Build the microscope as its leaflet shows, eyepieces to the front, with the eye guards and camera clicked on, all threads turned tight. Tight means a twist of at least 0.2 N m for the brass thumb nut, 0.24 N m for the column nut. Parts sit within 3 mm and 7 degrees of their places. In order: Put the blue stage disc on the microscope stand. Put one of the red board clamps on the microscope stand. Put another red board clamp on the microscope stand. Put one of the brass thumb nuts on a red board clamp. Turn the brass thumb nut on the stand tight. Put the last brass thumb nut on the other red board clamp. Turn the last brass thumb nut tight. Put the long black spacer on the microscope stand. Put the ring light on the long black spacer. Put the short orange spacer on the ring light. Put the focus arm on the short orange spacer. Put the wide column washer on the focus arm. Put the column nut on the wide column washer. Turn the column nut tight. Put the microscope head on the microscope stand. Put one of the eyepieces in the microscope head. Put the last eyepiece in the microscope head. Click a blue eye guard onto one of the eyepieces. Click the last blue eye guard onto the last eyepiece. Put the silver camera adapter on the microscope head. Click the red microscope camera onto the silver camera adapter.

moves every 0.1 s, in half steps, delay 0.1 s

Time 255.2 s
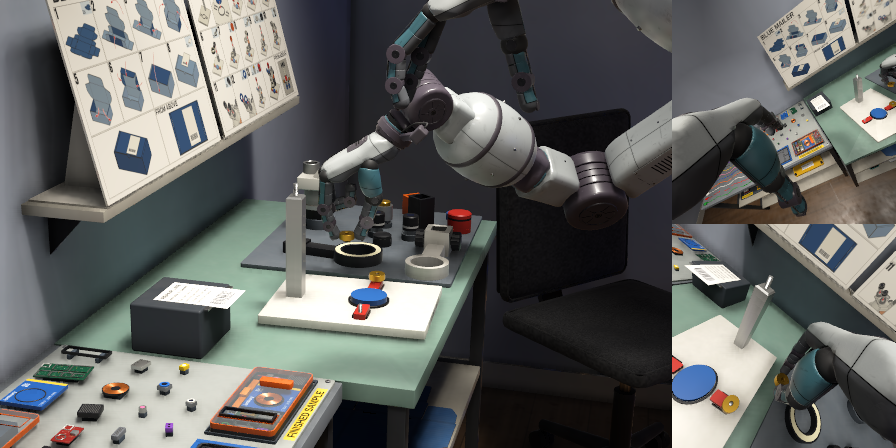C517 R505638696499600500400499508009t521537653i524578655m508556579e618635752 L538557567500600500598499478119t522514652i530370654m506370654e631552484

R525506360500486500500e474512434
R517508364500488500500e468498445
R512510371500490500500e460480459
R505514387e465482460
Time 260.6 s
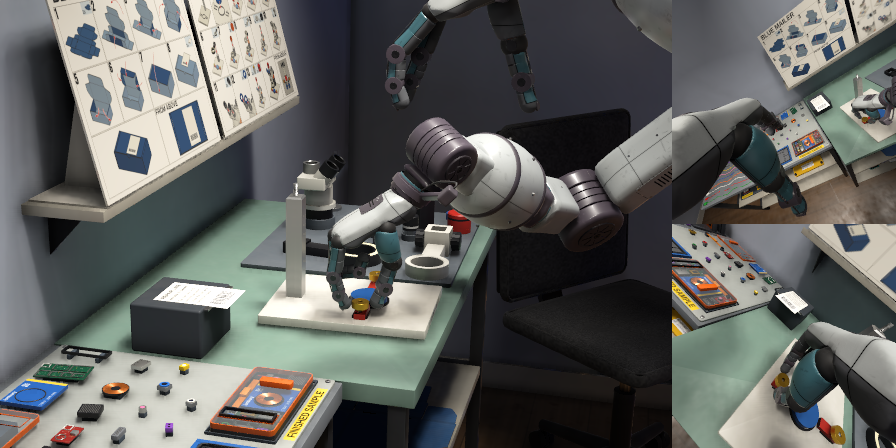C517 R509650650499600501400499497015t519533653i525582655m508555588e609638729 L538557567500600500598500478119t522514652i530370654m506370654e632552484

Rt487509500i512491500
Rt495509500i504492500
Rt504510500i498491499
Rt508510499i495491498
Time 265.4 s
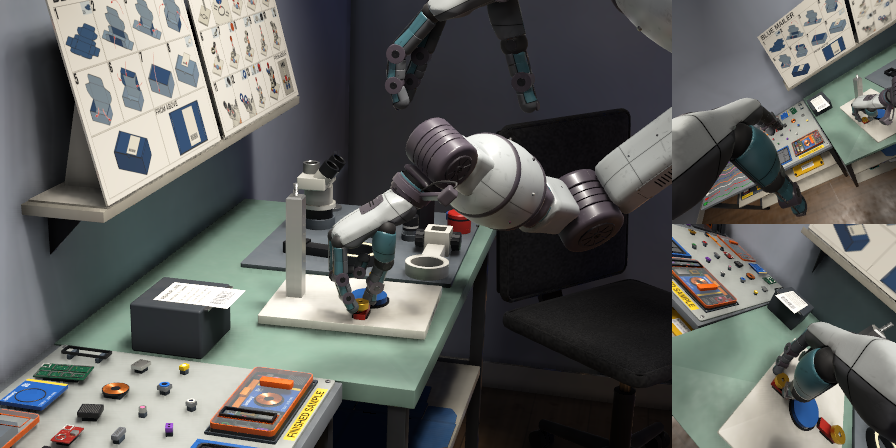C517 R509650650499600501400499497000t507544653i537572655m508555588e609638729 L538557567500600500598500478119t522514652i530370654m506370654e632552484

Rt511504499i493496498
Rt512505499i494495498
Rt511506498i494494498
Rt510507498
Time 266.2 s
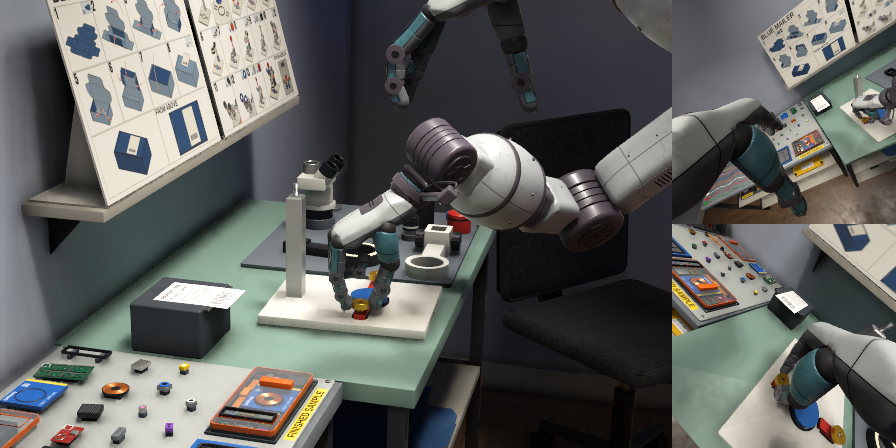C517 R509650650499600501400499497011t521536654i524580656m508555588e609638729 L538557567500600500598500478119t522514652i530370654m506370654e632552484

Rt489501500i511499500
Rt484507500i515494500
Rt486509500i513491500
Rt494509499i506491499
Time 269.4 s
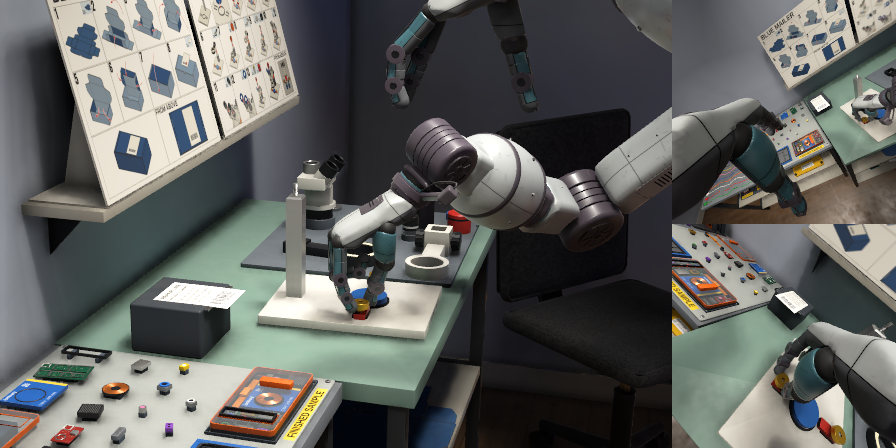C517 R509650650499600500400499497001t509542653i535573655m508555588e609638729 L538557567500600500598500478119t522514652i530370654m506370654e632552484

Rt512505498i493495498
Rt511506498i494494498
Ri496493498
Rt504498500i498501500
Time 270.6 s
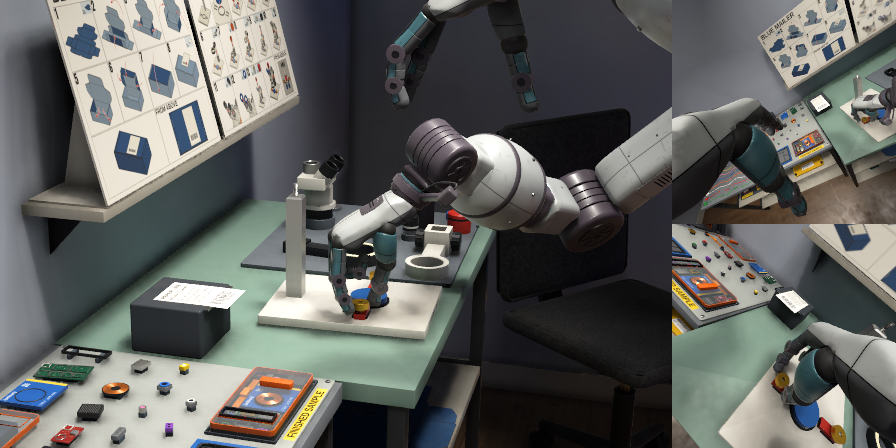C517 R509650650499600501400499497006t504539654i540576656m508555588e609638729 L538557567500600500598500478119t522514652i530370654m506370654e632552484

Rt508509499i495491498
Rt508505500
Ri496496499
Rt508503500i495496498
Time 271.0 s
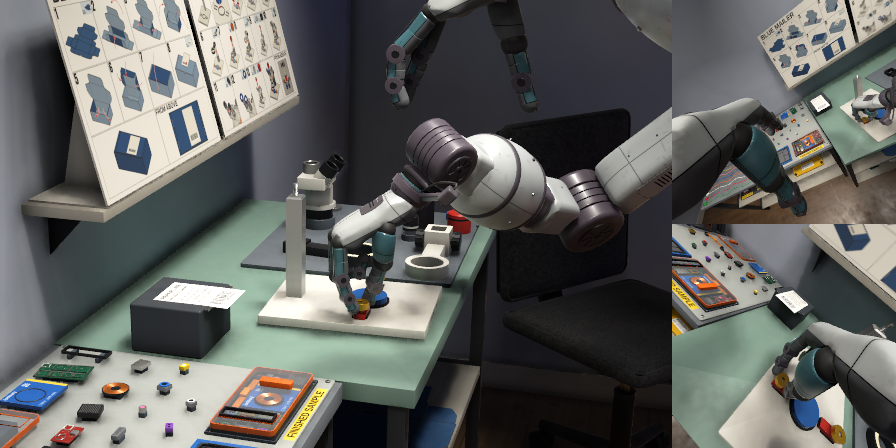C517 R509650650499600501400499497000t506545653i539570655m508555588e610638729 L538557567500600500598500478119t522514652i530370654m506370654e632552484

Rt509503499i494497498
Rt511503499i494497498
Rt511504499i493496498
Rt511505498i493495498
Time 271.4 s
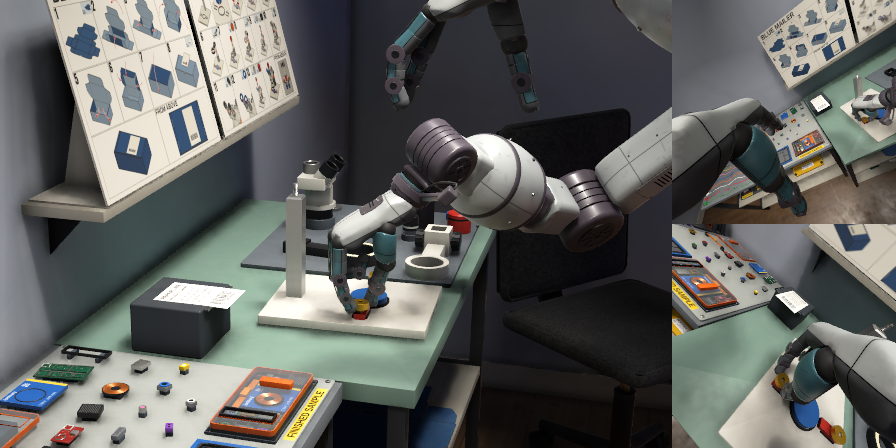C517 R509650650499600501400499497003t510541653i534574655m508555588e609638729 L537557567500600500598500478119t522514652i530370654m506370654e632552484

Rt511506498i494494498
Rt510507498i496493498
Rt505499500i497501500
Rt502497500i498503500
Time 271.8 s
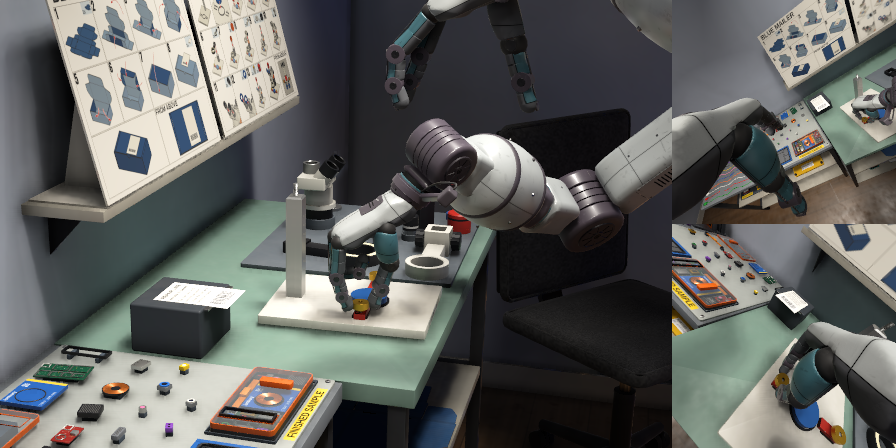C517 R509650650499600501400499497009t519537653i525578656m508555588e610638729 L537557567500600500598500478119t522514652i530370654m506370654e632552484

Rt501496499i500504499
Rt497497499i504503499
Rt490500500i509500500
Rt485505500i514495500
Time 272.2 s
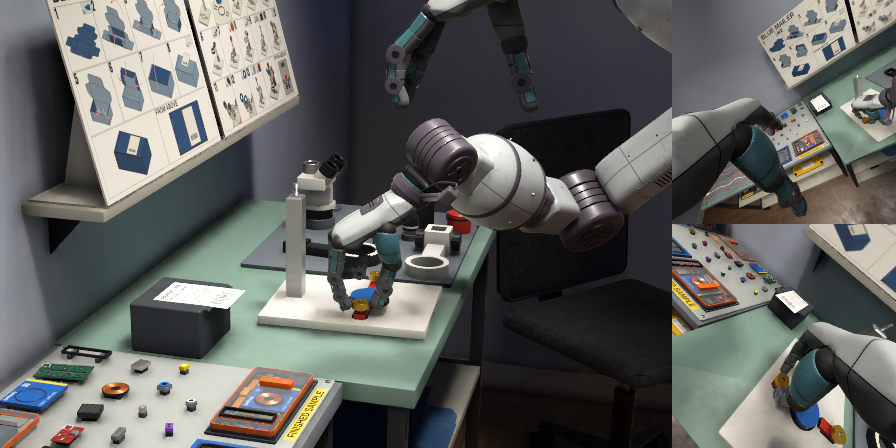C517 R509650650499600501400499497014t521534653i525582655m508555588e609638729 L538557567500600500598500478119t522514652i530370654m506370654e632552484

Rt485509500i514491500
Rt492509500i508492500
Rt500509500i500492499
Rt506509499i495491498
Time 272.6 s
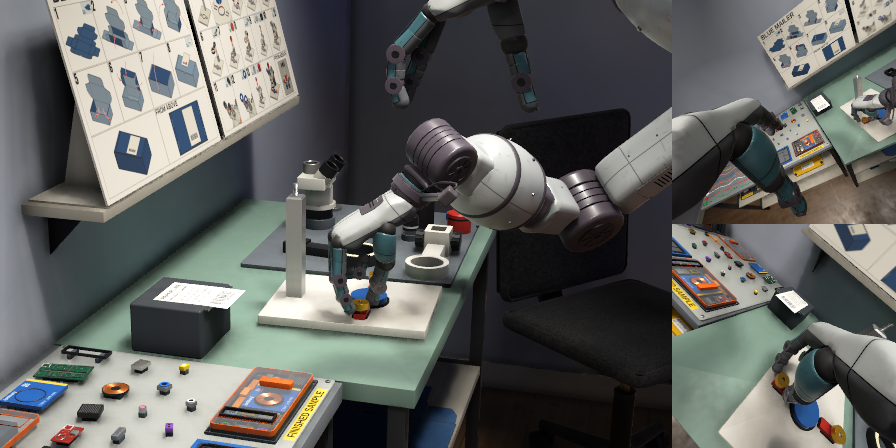C517 R509650650499600501400499497004t503541653i541574655m508555588e609638729 L538557567500600500598500478119t522514652i530370654m506370654e632552484

Rt507508499i494491498
Rt507504500i496495499
Rt508503500i496496499
Rt509503500i495497498
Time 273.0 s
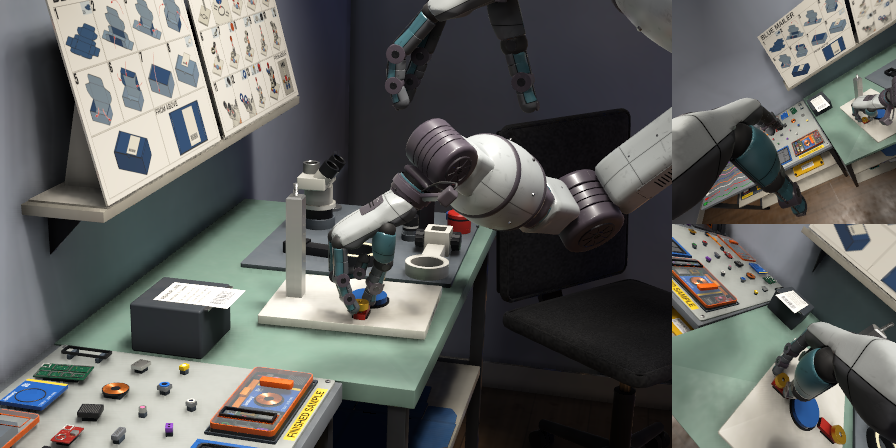C517 R509650650499600501400499497000t506545653i538570655m508555588e609638729 L538557567500600500598500478119t522514652i530370654m506370654e632552484

Rt510503499i494497498
Rt511504499i494497498
Rt511504498i493496498
Rt511506498i494494498
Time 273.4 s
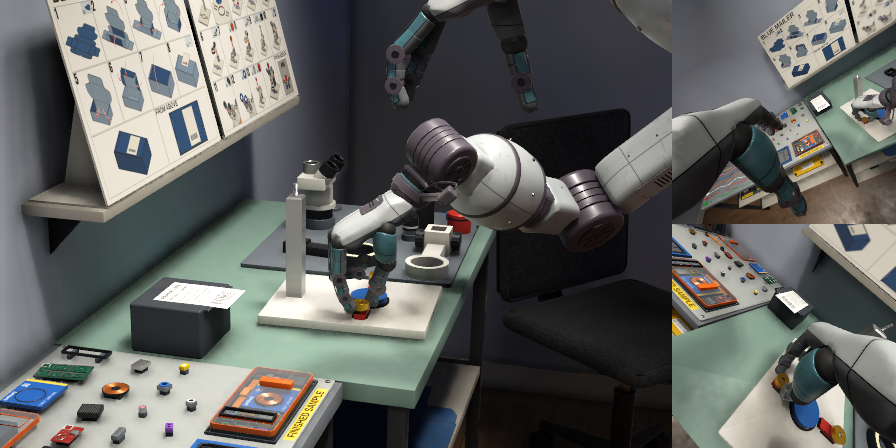C517 R509650650499600501400499497004t511540653i532575656m508555588e610638729 L537557567500600500598500478119t522514652i530370654m506370654e632552484

Rt510507498i495493498
Rt508508498i497493498
Rt503498500i498502500
Rt501495500i499505500
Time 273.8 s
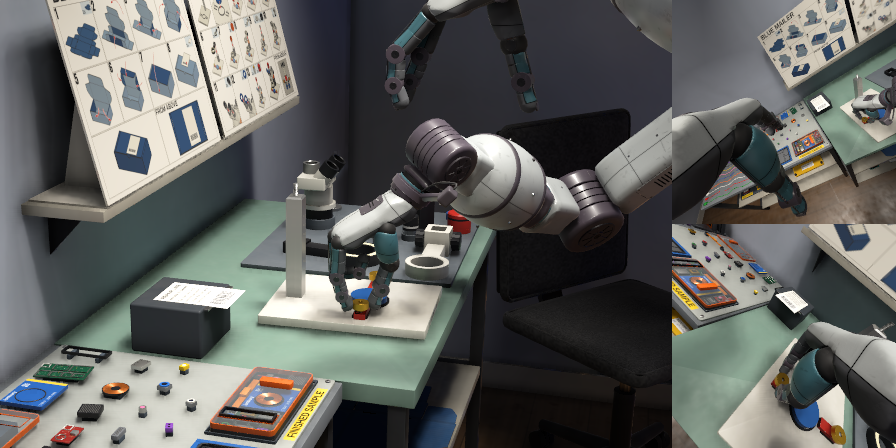C517 R509650650499600501400499497009t520537654i524578656m508555588e610638729 L537557567500600500598500478119t522514652i530370654m506370654e632552484

Rt499496499i501504499
Rt494498499i507501499
Rt487504500i513497500
Rt484508500i515493500
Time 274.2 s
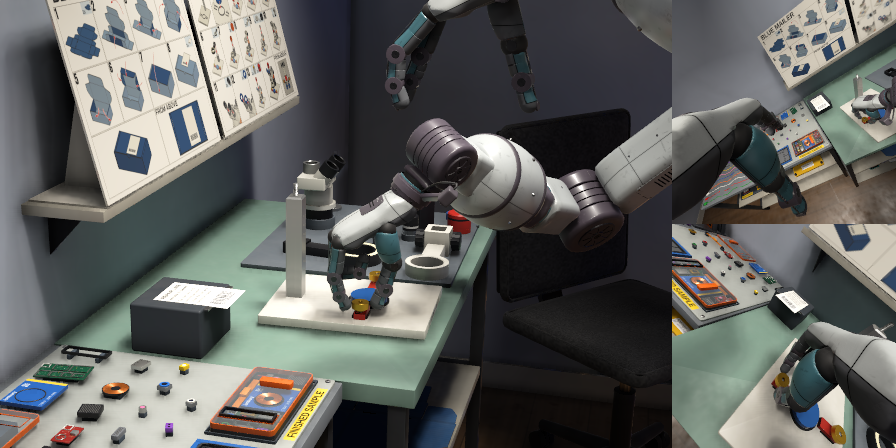C517 R509650650499600501400499497015t519533653i526582655m508555588e609638729 L538557567500600500598500478119t522514652i530370654m506370654e632552484

Rt488510500i510491500
Rt497509500i503492500
Rt505509500i497491499
Rt508509499i495491498
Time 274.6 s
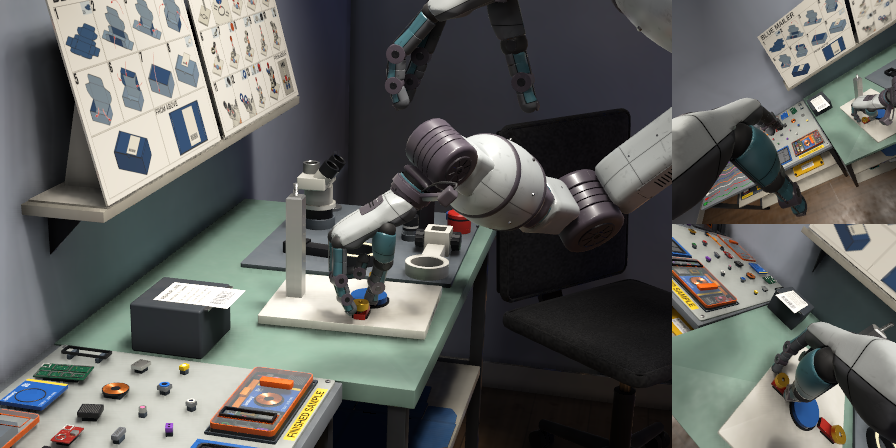C517 R509650650499600501400499497001t503543653i541573655m508555588e609638729 L538557567500600500598500478119t522514652i530370654m506370654e632552484

Rt508505500i496495499
Rt508503500i496496499
Rt508503500i495496498
Rt509503499i494496498
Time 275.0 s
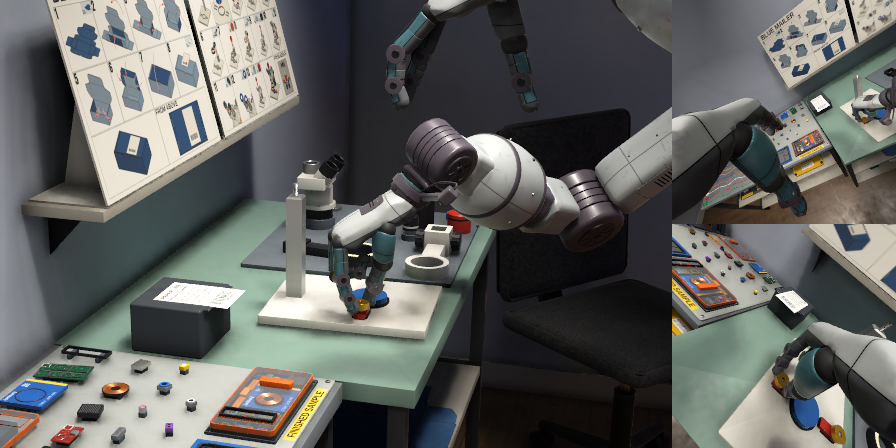C517 R509650650499600501400499497000t506545653i538571656m508555588e610638729 L538557567500600500598500478119t522514652i530370654m506370654e632552484

Rt510503498i493497497
Rt511504498i493496497
Rt512505498i494495497
Rt511506498i495494498
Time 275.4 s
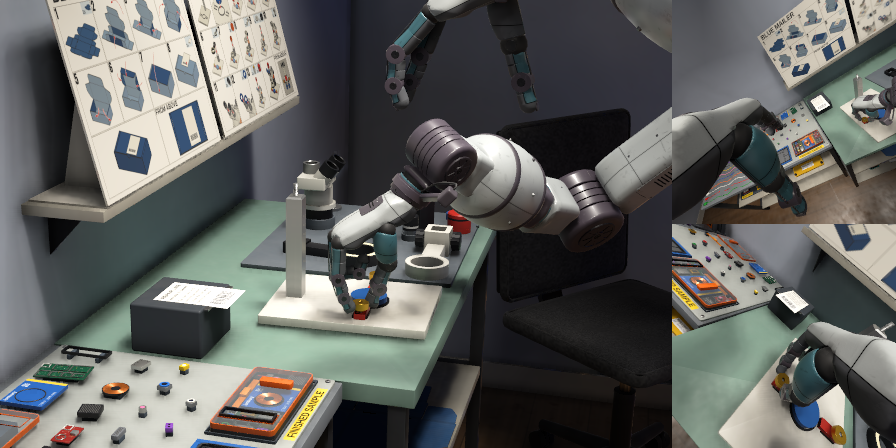C517 R509651650499600501400499497005t512540653i531576655m508555588e610638729 L537557567500600500598500478119t522514652i530370654m506370654e632552484

Rt509507498i496493498
Rt504499500i497501500
Rt502496500i499504500
Rt500495500i500504500
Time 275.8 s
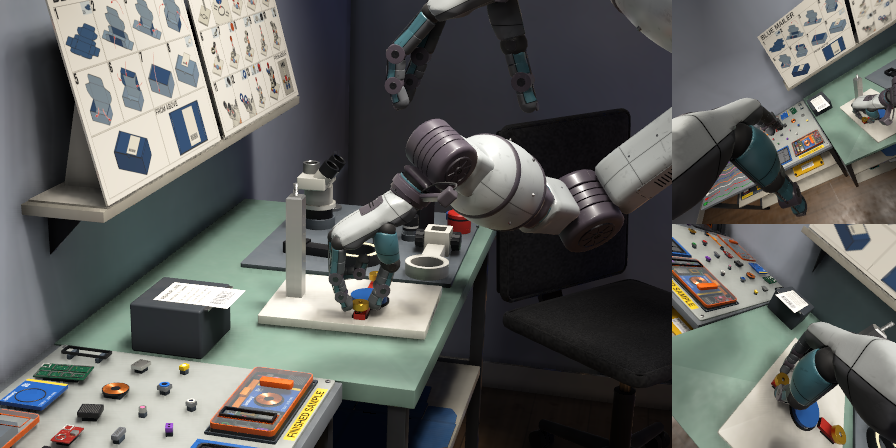C517 R509651650499600501400499497009t520537653i524579655m508555588e610638729 L537557567500600500598500478119t522514652i530370654m506370654e632552484

Rt495497500i504502500
R500502500t489502500i511499500
Rt485507500i515494500
Rt486509500i513492500
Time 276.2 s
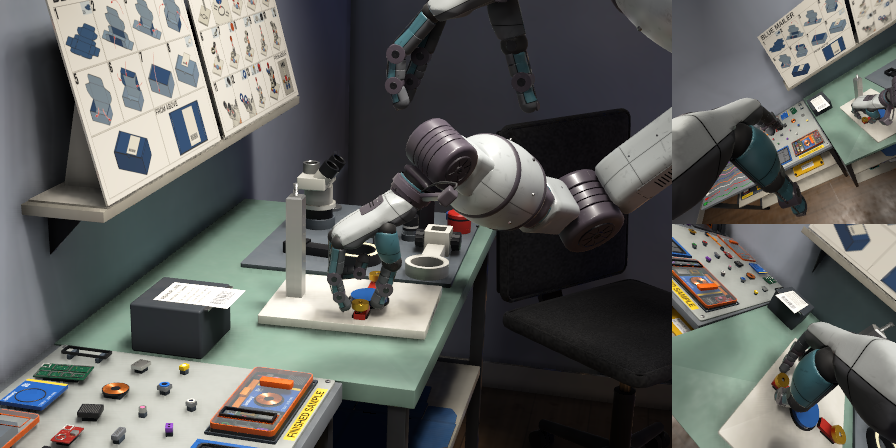C517 R509650650499600501400499497015t515533653i529582655m508555588e609638729 L538557567500600500598500478119t522514652i530370654m506370654e632552484

Rt494509500i506492500
Rt502509500i499491499
Rt507509499i495491498
Rt508506500i495493499
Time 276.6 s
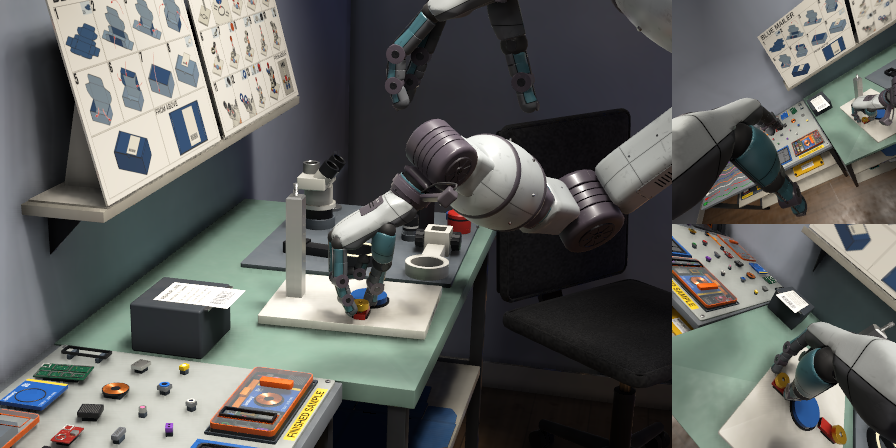C517 R509651650499600501400499497000t504544654i541572655m508555588e610638729 L538557567500600500598500478119t522514652i530370654m506370654e632552484

Rt507504500i496496499
Rt508503499i496496498
Rt509503499i495497498
Rt510503499i494497498
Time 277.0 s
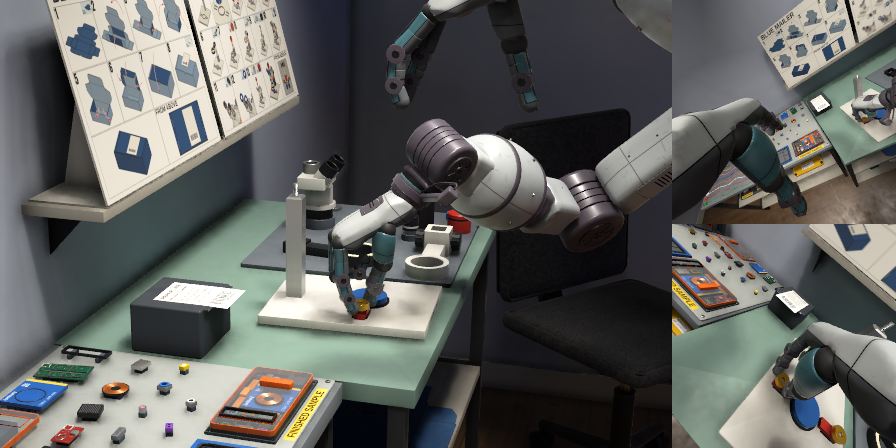C517 R509651650499600501400499497000t507544654i537571656m508555588e610638729 L538557567500600500598500478119t522514652i530370654m506370654e632552484

Rt511504499i493497498
Rt511505498i493496497
Rt511506498i494494498
Rt510507498i495493498
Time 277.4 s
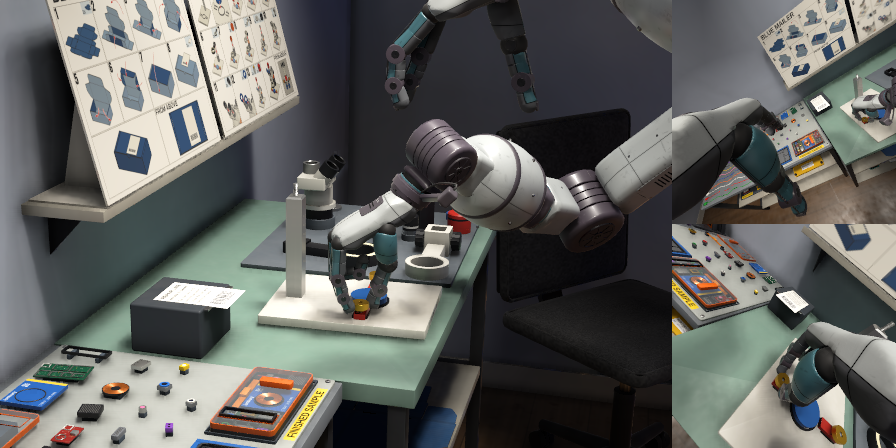C517 R509651650499600501400499497006t514539654i529577655m508555588e610638729 L537557567500600500598500478119t522514652i530370654m506370654e632552484

Rt505499500i496500500
Rt502497500i498502500
Rt501496499i500504499
Rt498497499i503503499
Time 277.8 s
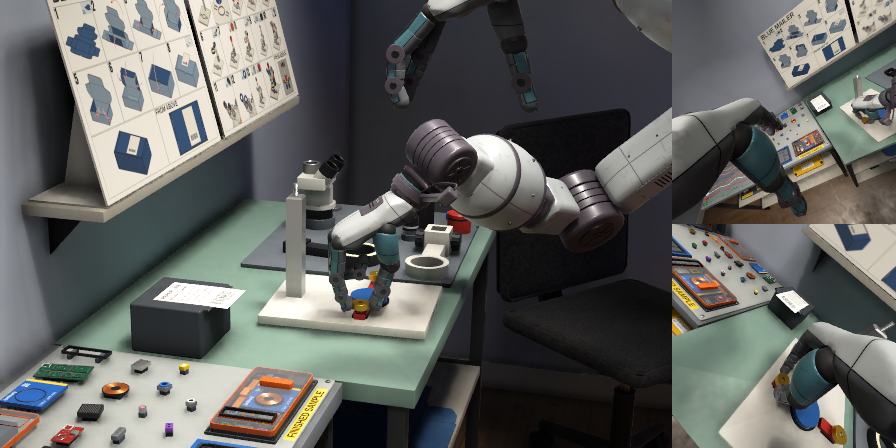C517 R509651650499600501400499497011t521536654i523580656m508555588e610638729 L538557567500600500598500478119t522514652i530370654m506370654e632552484

Rt491499500i508501500
Rt485504500i513496500
Rt484509500i514492500
Rt491510500i509491500
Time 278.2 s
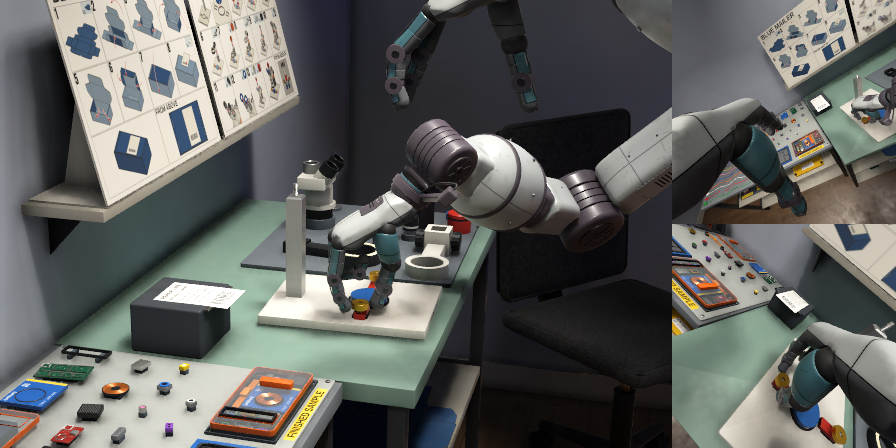C517 R509651650499600501400499497013t512534653i532581655m508555588e610638729 L538557567500600500598500478119t522514652i530370654m506370654e632552484

Rt499509500i502492500
Rt506509500i496491499
Rt508508499i495491498
Rt508505500i496495499
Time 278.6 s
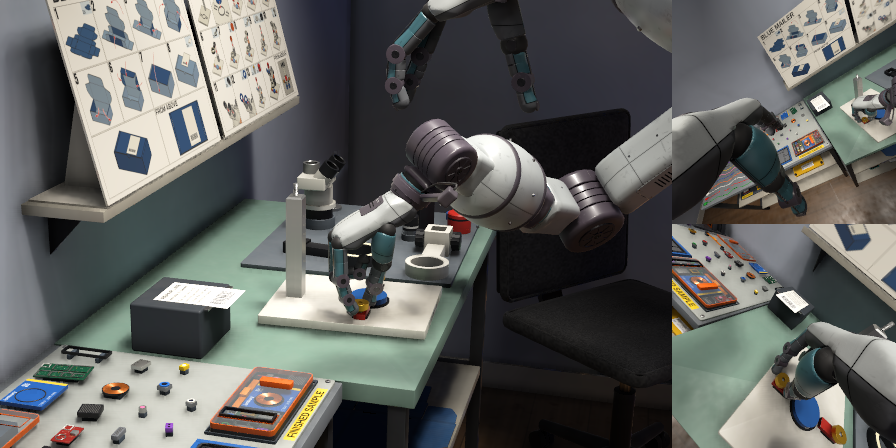C517 R509651650499600501400499497000t505545653i539570655m508555588e610638729 L538557567500600500598500478119t522514652i530370654m506370654e632552484

Rt508504500i496496498
Rt509503500i495497498
Rt509503499i494497498
Rt511503499i494497498
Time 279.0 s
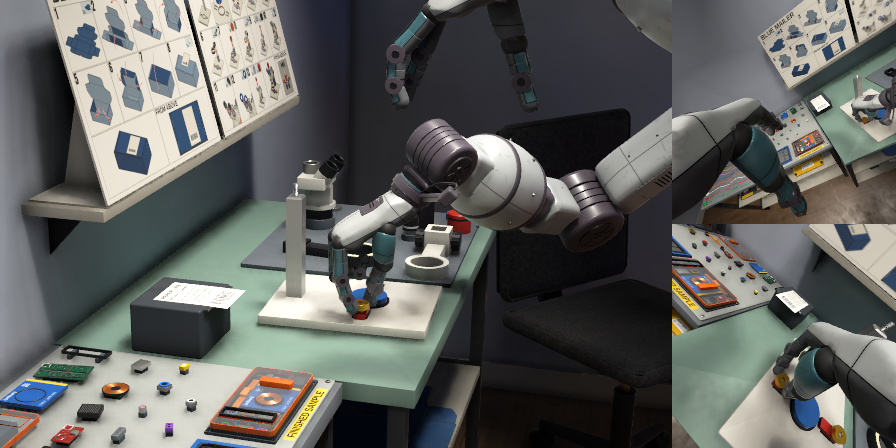C517 R509651650499600501400499497000t507544654i536572655m508555588e610638729 L538557567500600500598500478119t522514652i530370654m506370654e632552484

Rt511504498i493496498
Rt511505498i493495498
Rt510506498i494494498
Rt509508498
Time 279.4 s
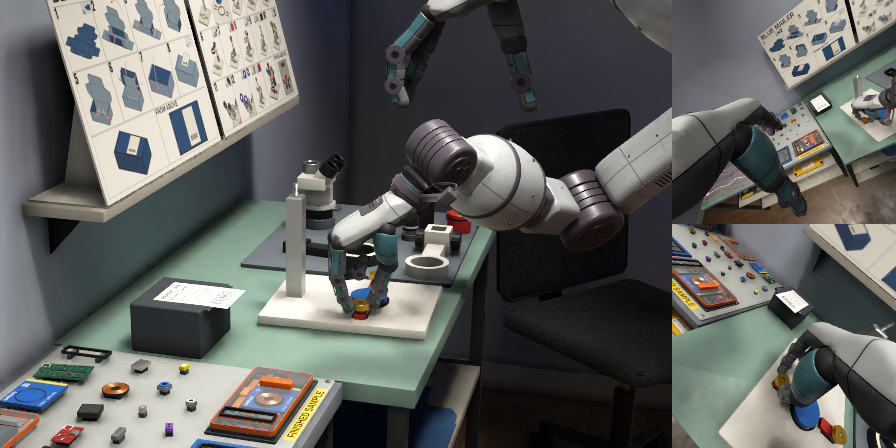C517 R509651650499600501400499497006t514539653i529577656m508555588e610638729 L537557567500600500598500478119t522514652i530370654m506370654e632552484

Rt504499500i498501500
Rt502496500i499504500
Rt500496499i501504499
Rt495498499i506502499
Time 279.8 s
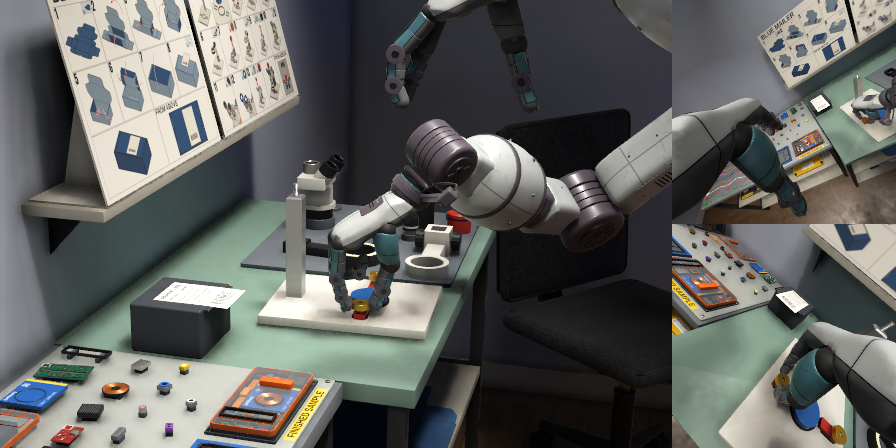C517 R509651650499600501400499497011t521536654i524580656m508555588e610638729 L538557567500600500598500478119t522514652i530370654m506370654e632552484

Rt488502500i512498500
Rt484507500i515493500
Rt487509500i512492500
Rt495509500i504492500
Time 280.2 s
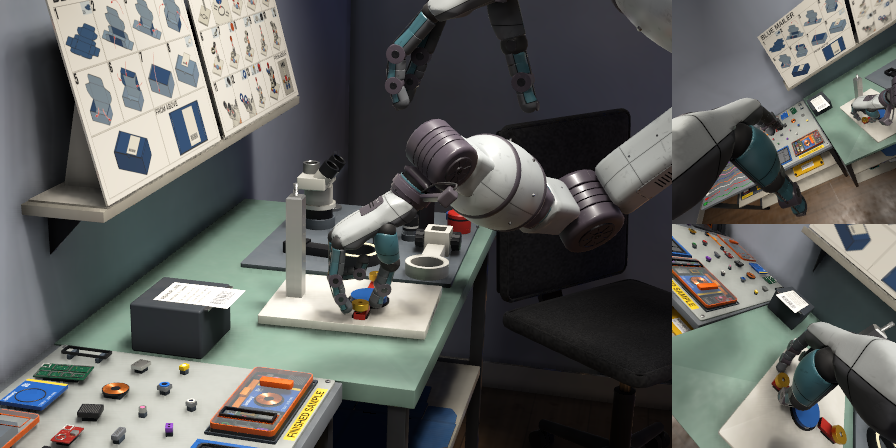C517 R509651650499600501400499497011t509536653i536579655m508555588e610638729 L538557567500600500598500478119t522514652i530370654m506370654e632552484

Rt503509500i497492499
Rt507509499i494491498
Rt508505500
Ri497496499
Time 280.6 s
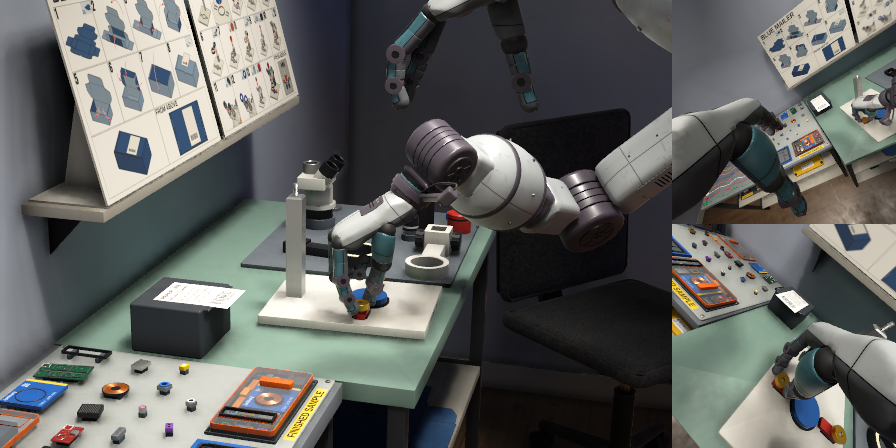C517 R509651650499600501400499497000t505545653i538570655m508555588e610638729 L538557567500600500598500478119t522514652i530370654m506370654e632552484

Rt508503500i496496499
Rt509503499i495497498
Rt510503499i493497498
Rt511504498i493496497
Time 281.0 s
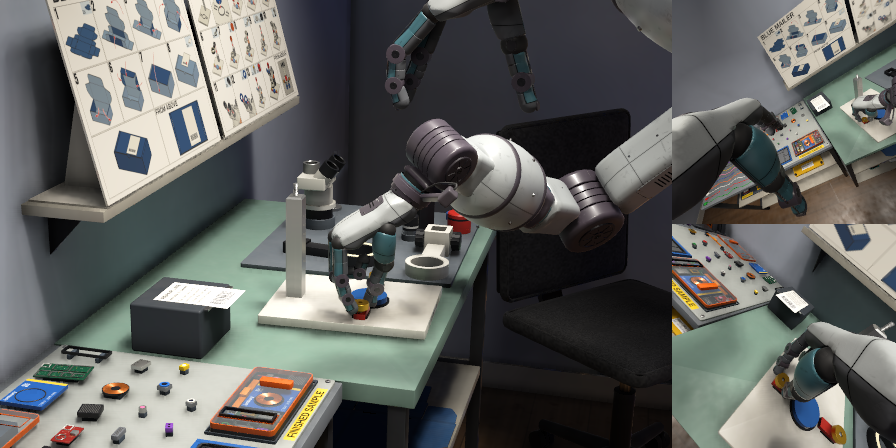C517 R509651650499600501400499497001t508543653i536573656m508555588e610638729 L538557567500600500598500478119t522514652i530370654m506370654e632552484

Rt511505498i493495498
Rt511506498i494494498
Rt510507498i496493498
Rt505499500i497501500
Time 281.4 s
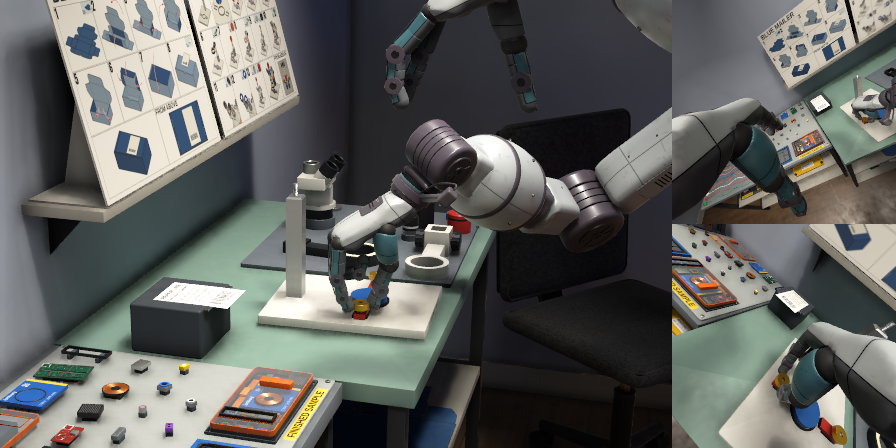C517 R509651650499600501400499497008t517538653i526578656m508555588e610638729 L537557567500600500598500478119t522514652i530370654m506370654e632552484

Rt502497500i499503500
Rt501496500i500505500
Rt497497500i503503500
Rt490500500i509500500
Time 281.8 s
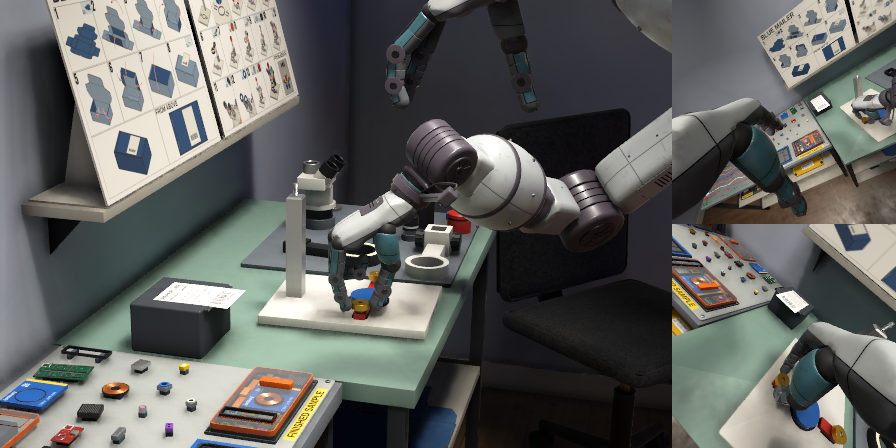C517 R509651650499600501400499497013t521535653i524581656m508555588e610638729 L538557567500600500598500478119t522514652i530370654m506370654e632552484

Rt485505500i514494500
Rt485509500i514491500
Rt492509499i508491499
Rt500509499i500492498
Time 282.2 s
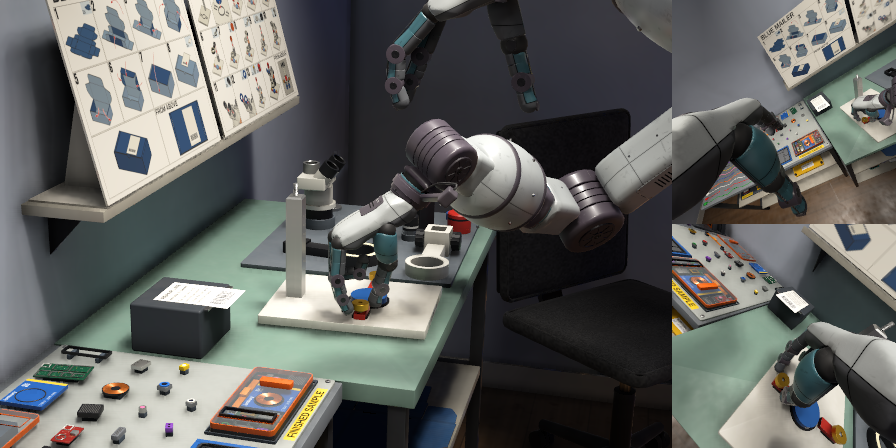C517 R509651650499600501400499497008t506538654i539577656m508555588e610638729 L538557567500600500598500478119t522514652i530370654m506370654e632552484

Rt506509499i495491498
Rt507508499i494492498
Rt507505500i496496499
Rt508503500i496496499
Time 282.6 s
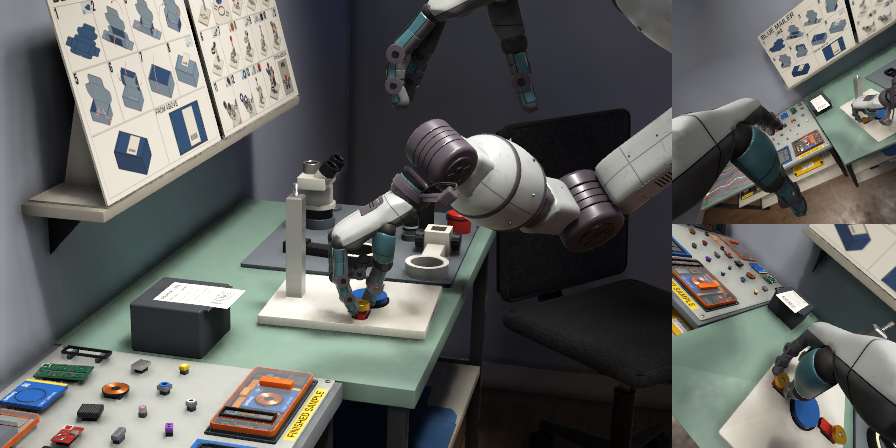C517 R509651650499600501400499497000t505545653i538570655m508555588e610638729 L538557567500600500598500478119t522514652i530370654m506370654e632552484

Rt510503500i496497499
Rt510503499i494497498
R500502500t511503499i494497498
Rt511504498i493496497
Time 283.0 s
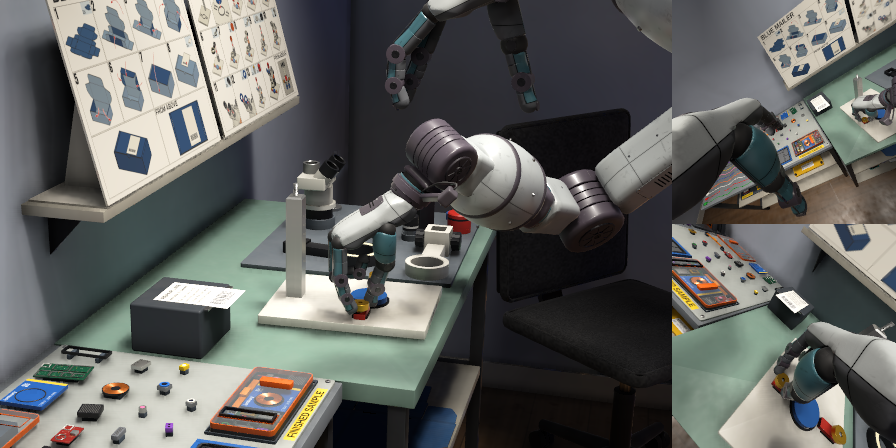C517 R509651650499600500400499497002t509542653i534574656m508555588e610638729 L538557567500600500598500478119t522514652i530370654m506370654e632552484

Rt511506498i493495498
Rt510507498
Rt509508498i497493498
Rt503498500i498502500
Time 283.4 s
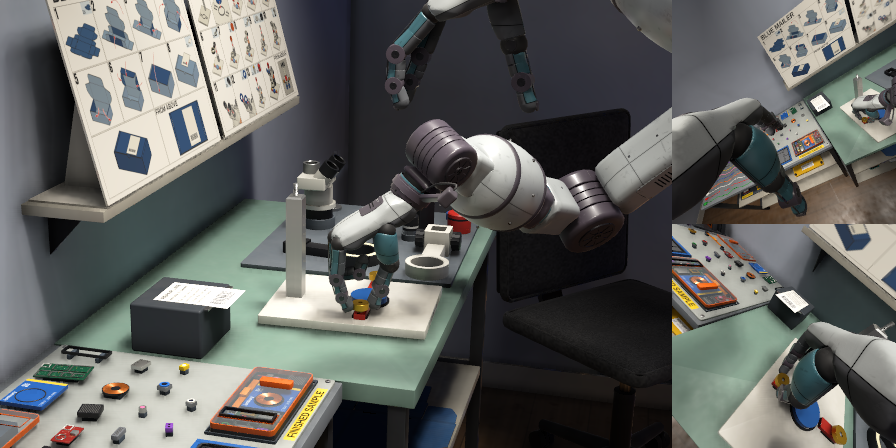C517 R509651650499600501400499497008t518538653i525578655m508555588e610638729 L538557567500600500598500478119t522514652i530370654m506370654e632552484

Rt501495500i499504500
Rt499496500i501504500
Rt493498500i507501500
Rt487503500i513497500
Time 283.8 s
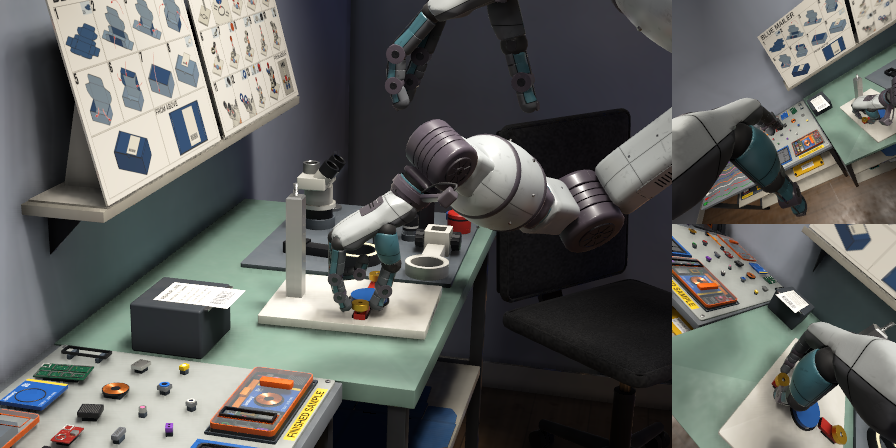C517 R509651650499600501400499497014t520534653i524582655m508555588e610638729 L538557567500600500598500478119t522514652i530370654m506370654e632552484

Rt484508500i515492500
Rt489510500i510491500
Rt497509499i503492499
Rt505509499i497492498
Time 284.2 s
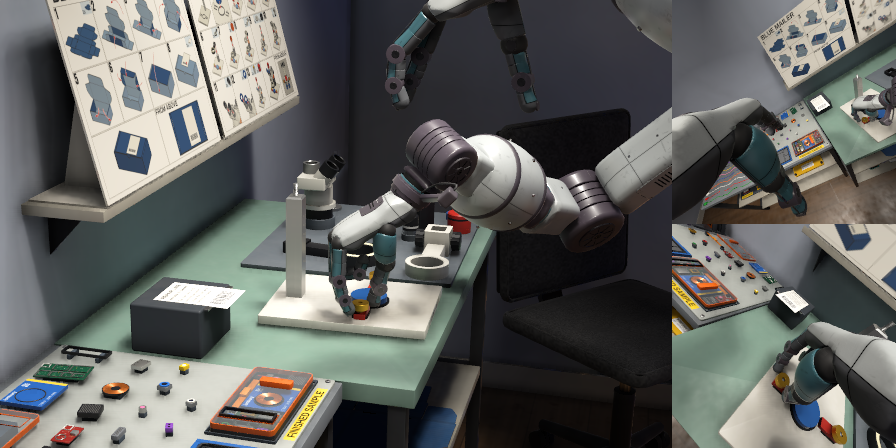C517 R509651650499600501400499497005t503540654i540575656m508555588e610638729 L538557567500600500598500478119t522514652i530370654m506370654e632552484

Rt508509499i495491498
Rt508505500i496495499
R500500500t507504500i496496499
Rt508503500i495496498
